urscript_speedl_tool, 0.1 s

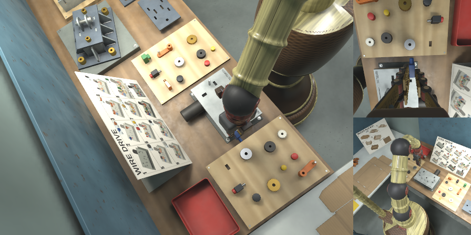R 52 877 235, -1 100 -1, -83 -1 -55, 13. Camera 1007, -15 94 31, 99 15 0

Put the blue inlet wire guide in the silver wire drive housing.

speedl(in_tool([-0.130, -0.161, -0.070, 0.00, 0.00, 0.00]), a=5)
rq_move(242)
